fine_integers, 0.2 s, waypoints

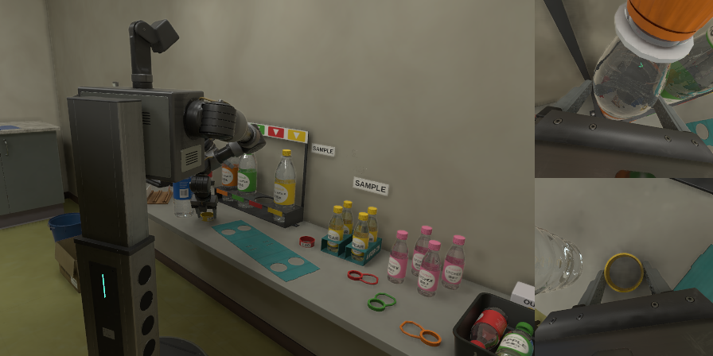R 429 -12 24, 49 15 -86, 29 -96 0, 63. L 708 18 205, 47 -58 -66, -77 -64 1, 106. Base. Camera -902 -776 629, 91 33 -27, 35 -94 4
42936,-1192,2425,-29269,-4310,-8054,6268,70843,1839,20484,23389,-10936,10467,10602,0,0,0

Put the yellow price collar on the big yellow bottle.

43550,-1644,6457,-28656,-4727,-9104,6017,69801,3377,23561,23593,-10656,10557,10602,-1,0,4
